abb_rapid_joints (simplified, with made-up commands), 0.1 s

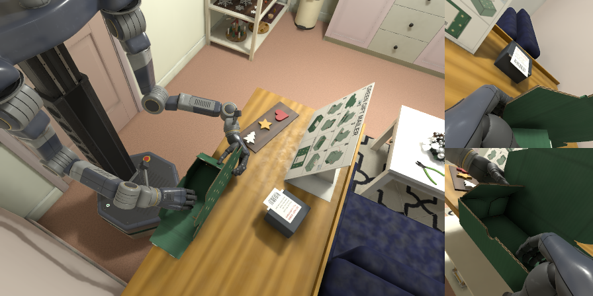R joints -16 -3 14 96 38 -59 -30, 439 -75 17, 1 34 -94, 89 43 16, 59, tips 15 9 125, 21 83 125, 4 84 125, -12 83 122, -28 87 109. L joints -17 20 40 68 60 -69 8, 563 83 92, 4 -98 -18, -95 -9 30, 50, tips 18 6 124, 21 -57 126, 5 -60 126, -13 -76 121, -28 -89 109. Torso joints 612. Base. Camera 721 -342 933, -23 49 -84, 88 48 3
T_ROB_R: MoveAbsJ [-15.7,-3.1,14.4,95.8,38.3,-58.6,-29.7], v10, fine, tool0;
T_ROB_R: g_MoveTo 59.3;
T_ROB_R: Set_thumb [15.5,9.2,125.0];
T_ROB_R: Set_index [21.3,83.3,125.2];
T_ROB_R: Set_middle [3.8,83.7,125.1];
T_ROB_R: Set_ring [-12.1,83.4,122.1];
T_ROB_R: Set_little [-27.8,86.5,109.4];
T_ROB_L: MoveAbsJ [-16.8,20.0,39.5,67.5,59.6,-69.0,8.3], v10, fine, tool0;
T_ROB_L: g_MoveTo 49.5;
T_ROB_L: Set_thumb [18.5,6.0,124.2];
T_ROB_L: Set_index [20.8,-57.4,125.6];
T_ROB_L: Set_middle [4.9,-59.7,126.1];
T_ROB_L: Set_ring [-13.0,-76.1,121.4];
T_ROB_L: Set_little [-27.8,-89.1,109.3];
Set_torso [611.6];
Set_base [0.0,0.0,0.0];

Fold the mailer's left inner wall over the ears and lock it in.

T_ROB_R: MoveAbsJ [-15.7,-2.4,14.4,93.3,37.2,-60.7,-28.4], v150, fine, tool0;
T_ROB_R: g_MoveTo 57.6;
T_ROB_R: Set_thumb [14.5,11.2,123.9];
T_ROB_R: Set_index [21.2,83.5,125.2];
T_ROB_R: Set_middle [3.8,83.9,125.1];
T_ROB_R: Set_ring [-13.1,69.4,121.1];
T_ROB_L: MoveAbsJ [-17.0,19.7,39.6,67.6,60.7,-68.9,7.1], v20, fine, tool0;
T_ROB_L: g_MoveTo 47.9;
T_ROB_L: Set_thumb [16.1,5.9,124.1];
T_ROB_L: Set_index [20.8,-57.2,125.5];
T_ROB_L: Set_middle [5.0,-56.7,124.9];
T_ROB_L: Set_ring [-13.0,-76.5,121.4];
T_ROB_L: Set_little [-27.7,-89.6,109.3];
Set_torso [610.7];
Set_base [0.0,-0.2,0.0];
